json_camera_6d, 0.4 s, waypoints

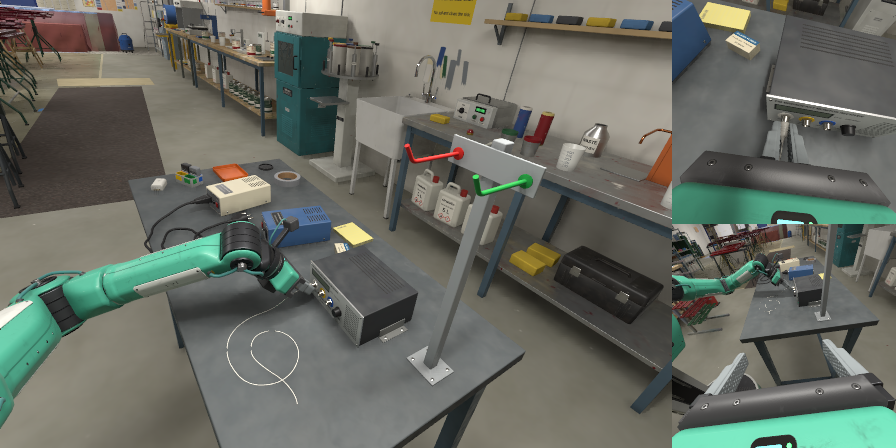R 246 290 260, -55 -6 83, 82 -25 52, 110. L -68 140 792, 50 48 72, 55 47 -69, 11. Camera 574, 8 -86 -51
{"right": {"position": [0.246, 0.290, 0.260], "rotation": [-0.176, -0.967, -0.184, 0.818, -0.248, 0.519], "gripper": 0.110}, "left": {"position": [-0.068, 0.140, 0.792], "rotation": [0.666, -0.746, 0.028, 0.551, 0.466, -0.692], "gripper": 0.011}}

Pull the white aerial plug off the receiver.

{"right": {"position": [0.246, 0.290, 0.260], "rotation": [-0.177, -0.967, -0.186, 0.818, -0.249, 0.519], "gripper": 0.110}, "left": {"position": [-0.083, 0.144, 0.783], "rotation": [0.664, -0.747, 0.025, 0.552, 0.467, -0.691], "gripper": 0.000}}
